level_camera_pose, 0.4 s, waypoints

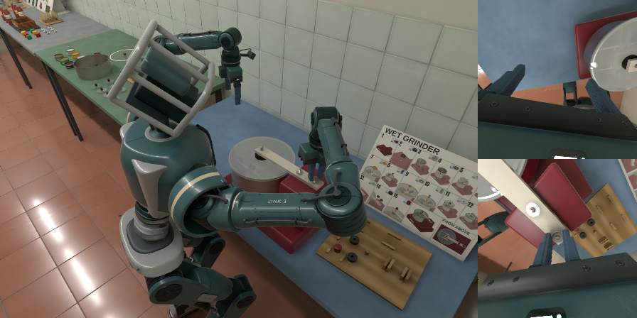R 210 684 716, 0 100 0, 97 0 23, 19. L -45 598 1086, -1 100 0, 31 0 -95, 110. Base. Camera 952, -2 65 76, 100 4 0
R552671429500600500597500523019 L489649521499600500531500405110 B500500500

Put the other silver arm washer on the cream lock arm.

R553674429500600500597500523000
